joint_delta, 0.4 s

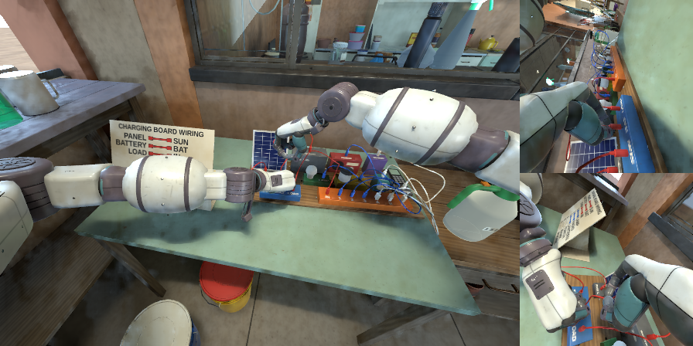R joints 111 38 -81 97 83 -58 2, 776 -11 183, 0 0 -100, 54 84 0, 0, tips 24 48 134, 28 64 136, 9 56 80. L joints 101 45 -94 117 11 -37 18, 750 5 89, 75 2 -67, -19 96 -19, 0, tips 20 -48 153, 25 -69 155, 9 -56 79. Torso joints 406. Base. Camera 229 12 585, 75 10 -66, 14 -99 0

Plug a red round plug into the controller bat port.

R500499500499500499500500t501505497i501496497m500500500 L498499499497498502500500t502489496i501511496m500500501 B500500500
